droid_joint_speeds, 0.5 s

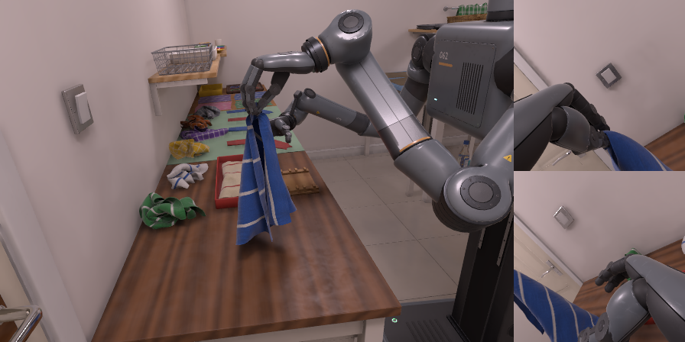R joints 3 21 9 113 83 -63 30, 559 -170 995, -2 97 -23, 100 2 0, 69, tips 17 4 123, 27 90 125, 6 90 124, -17 91 121. L joints 41 31 -27 123 2 -92 48, 617 125 1174, 51 2 -86, -86 -6 -51, 0, tips 16 -38 125, 24 -53 126, 6 -51 125, -13 -48 121. Torso joints 663. Base. Camera 632 783 1325, -1 -91 -41, -100 5 -8

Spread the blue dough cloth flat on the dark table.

[-0.13, -0.24, -0.03, 0.03, 0.17, 0.11, -0.06, 0.28, 0.000, 0.000, 0.000, 0.000, 0.000, 0.000, 0.000, 0.000, 0.000, 0.000, 0.000, 0.000, 0.15, -0.01, 0.05, 0.14, 0.03, -0.15, -0.07, 1.00, 0.000, 0.000, 0.000, 0.000, 0.000, 0.000, 0.000, 0.000, 0.000, 0.000, 0.000, 0.000, 0.000, 0.000, 0.000, 0.000]
